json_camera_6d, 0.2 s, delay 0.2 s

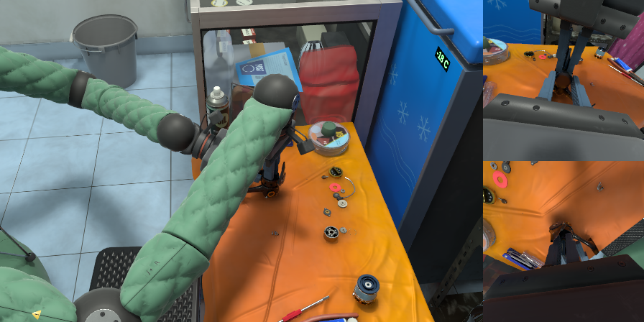R 66 23 1033, 0 70 72, -53 61 -59, 10. L 38 23 1048, 90 42 -6, -36 67 -65, 30. Camera 1336, 0 -70 -72
{"right": {"position": [0.066, 0.023, 1.033], "rotation": [0.848, 0.378, -0.370, -0.529, 0.608, -0.592], "gripper": 0.010}, "left": {"position": [0.038, 0.023, 1.048], "rotation": [0.233, -0.610, -0.758, -0.358, 0.670, -0.650], "gripper": 0.030}}

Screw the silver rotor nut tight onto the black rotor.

{"right": {"position": [0.067, 0.023, 1.033], "rotation": [0.836, 0.394, -0.383, -0.549, 0.601, -0.581], "gripper": 0.020}, "left": {"position": [0.039, 0.023, 1.048], "rotation": [0.235, -0.609, -0.758, -0.354, 0.673, -0.650], "gripper": 0.021}}
